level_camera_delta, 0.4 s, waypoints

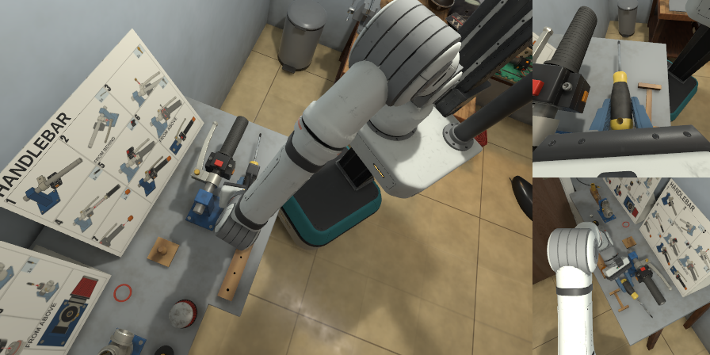R 48 693 268, 14 73 67, 99 -5 -15, 32. Camera 745, 12 92 38, 99 -13 0

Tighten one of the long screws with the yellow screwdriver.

R530449444472460477468
